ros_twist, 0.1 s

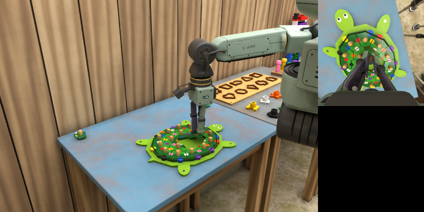R 561 -30 67, 0 0 -100, -91 42 0, 11. Base. Camera 28 551 497, 72 -56 -41, -63 -78 -3

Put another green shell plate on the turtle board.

twist: {linear: {x: -0.001, y: -0.002, z: -0.023}, angular: {x: -0.01, y: 0.00, z: -0.06}}
gripper: {position: 0.008}
cmd_vel: {linear: {x: 0.000, y: 0.000}, angular: {z: 0.00}}
